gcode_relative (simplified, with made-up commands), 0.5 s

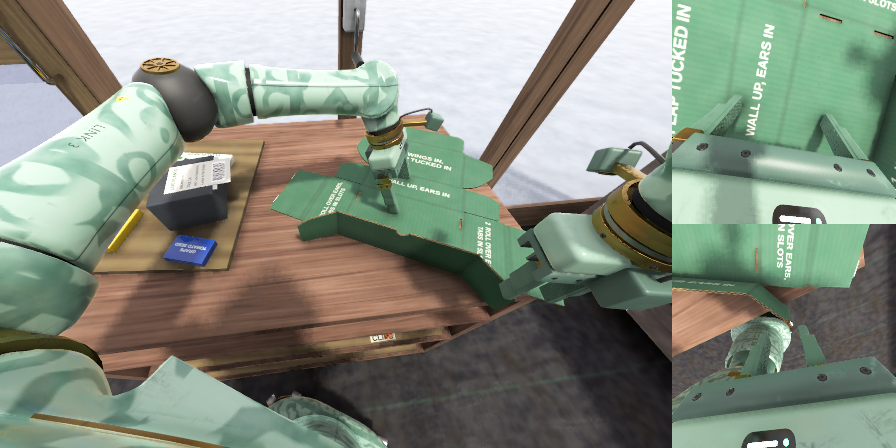R 421 -159 103, 2 0 -100, 29 -96 0, 40. L 632 30 18, 0 -41 -91, -100 1 0, 110. Base. Camera 237 28 373, 56 22 -80, 37 -93 0

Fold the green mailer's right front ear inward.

T1 G91 G1 X-2.3 Y-4.1 Z-0.8 A-0.1 B0.3 C-2.0 S39.7
T2 G91 G1 X0.0 Y0.0 Z0.0 A0.0 B0.0 C0.0 S110.0
